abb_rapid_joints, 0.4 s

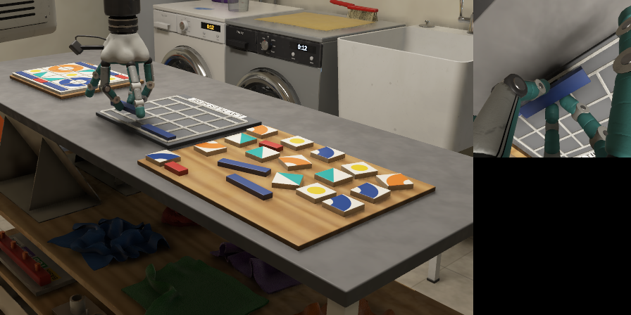R joints -12 48 110 0 22 29, 526 101 62, 0 0 -100, 96 -29 0, 20, tips 0 -18 147, 102 -33 138, 11 14 147, -11 15 146, -101 -33 138. Torso joints 868. Base. Camera -452 -782 436, 79 49 -36, 53 -85 1
MoveAbsJ [-12.2,47.6,110.3,-0.4,22.3,29.3], vmax, fine, tool0;
g_MoveTo 20.0;
Set_thumb [0.0,-18.2,147.0];
Set_index [101.9,-32.7,138.3];
Set_middle [10.8,14.2,146.6];
Set_ring [-10.7,14.5,146.5];
Set_little [-101.4,-32.9,137.9];
Set_torso [868.0];
Set_base [0.0,0.0,0.0];

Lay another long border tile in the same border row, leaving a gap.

MoveAbsJ [-17.0,51.5,103.0,0.0,25.0,34.2], vmax, fine, tool0;
g_MoveTo 5.1;
Set_thumb [0.0,-14.5,145.5];
Set_index [101.8,-32.6,138.4];
Set_middle [10.4,10.8,145.1];
Set_ring [-11.7,12.5,146.5];
Set_little [-101.4,-33.0,137.8];
